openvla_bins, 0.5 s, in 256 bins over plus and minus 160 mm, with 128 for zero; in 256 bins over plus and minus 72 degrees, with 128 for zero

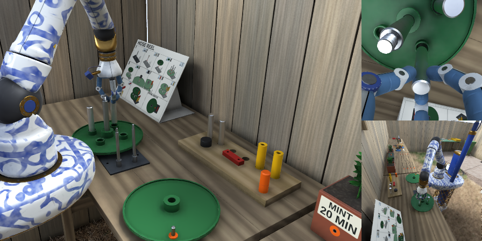R -254 -82 1246, 1 90 44, -39 -41 83, 16, tips 0 -16 146, 13 7 146, -15 8 146. Base. Camera 613, 2 -91 -42

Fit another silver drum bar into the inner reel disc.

128 146 137 128 128 129 3 128 128 128 128 128 128 128 128 128 128 128 128
